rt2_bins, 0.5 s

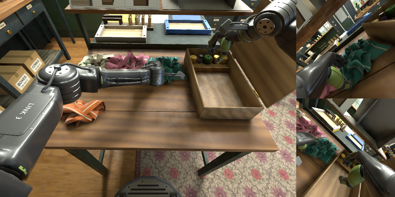R 558 -251 205, 9 1 -100, 98 16 9, 40, tips 15 19 124, 24 75 125, 6 74 125, -9 40 66, -21 39 60. L 633 -34 26, 32 0 -95, -95 1 -32, 54, tips 15 -12 124, 21 -82 126, 4 -82 125, -12 -83 122, -27 -84 109. Base. Head 0 52. Camera 99 12 521, 61 -1 -79, 0 -100 1

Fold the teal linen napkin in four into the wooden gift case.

0 128 128 128 128 128 128 149 128 128 128 128 128 128 128 128 128 128 128 128 128 128 128 118 130 128 128 128 128 106 128 129 128 128 128 128 128 128 128 128 128 128 128 128 128 128 128 128 128 128
